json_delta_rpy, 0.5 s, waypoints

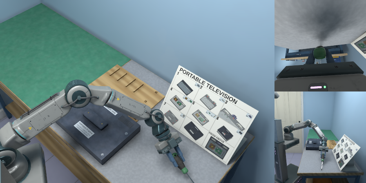R -111 -710 66, -74 -29 -61, 36 -93 0, 32. Base. Camera -691 -348 1286, 63 -19 -75, -29 -96 -1

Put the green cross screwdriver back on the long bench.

{"arm": {"position": {"x": 10.6, "y": 4.1, "z": -43.7}, "rotation": {"roll": 0.0, "pitch": -0.3, "yaw": -0.3}, "grip": 0.27}, "base": {"forward": 0.1, "left": 0.0, "turn_left": 0.0}}
